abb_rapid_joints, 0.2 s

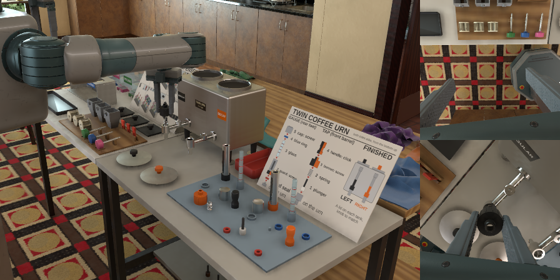R joints 87 10 -97 79 -92 82 -137, 648 24 180, 0 0 -100, 45 -89 0, 42. L joints 124 80 -97 119 -72 109 -138, 420 473 431, 0 0 -100, 0 -100 0, 128. Torso joints 762. Base. Camera -402 -1267 790, 65 64 -41, 71 -71 1
T_ROB_R: MoveAbsJ [86.8,9.8,-96.9,79.0,-91.8,81.6,-137.3], vmax, fine, tool0;
T_ROB_R: g_MoveTo 42.1;
T_ROB_L: MoveAbsJ [123.5,80.2,-97.4,119.2,-72.1,109.3,-138.3], vmax, fine, tool0;
T_ROB_L: g_MoveTo 128.0;
Set_torso [761.8];
Set_base [0.0,0.0,0.0];

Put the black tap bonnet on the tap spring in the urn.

T_ROB_R: MoveAbsJ [85.6,9.7,-97.5,78.6,-92.8,80.6,-137.4], vmax, fine, tool0;
T_ROB_R: g_MoveTo 32.3;
